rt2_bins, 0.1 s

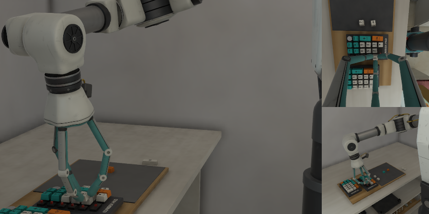R 455 51 61, -6 -18 -98, -84 54 -5, 14, tips 0 -14 199, 12 7 199, -10 6 199. Base. Camera 138 891 399, 20 -96 -20, -98 -20 1

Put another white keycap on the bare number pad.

0 129 128 125 132 122 130 255 128 128 128 128 128 128 128 128 128 128 128 128
